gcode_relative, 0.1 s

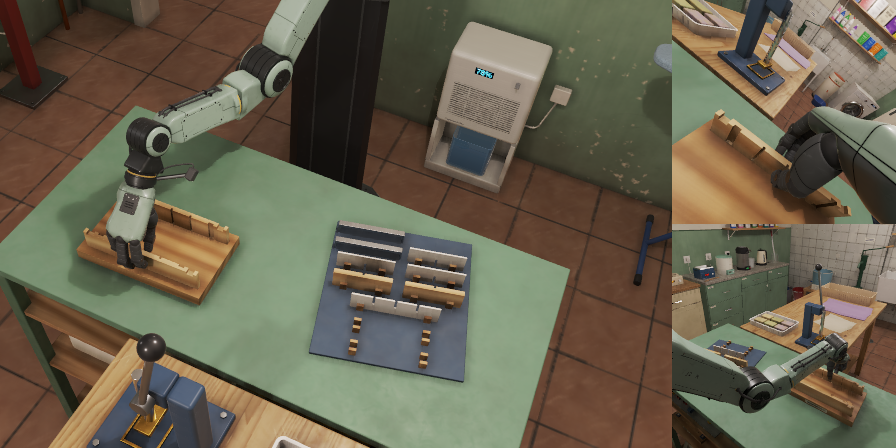R 682 -410 76, 1 0 -100, 95 -31 1, 22, tips 19 35 149, 31 77 150, 8 77 150, -13 48 79. Base. Camera 1602 -65 1333, -64 4 -77, -2 100 7

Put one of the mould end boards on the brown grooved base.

G91 G1 X0.0 Y-0.3 Z4.8 A0.0 B0.0 C0.0 S22.6
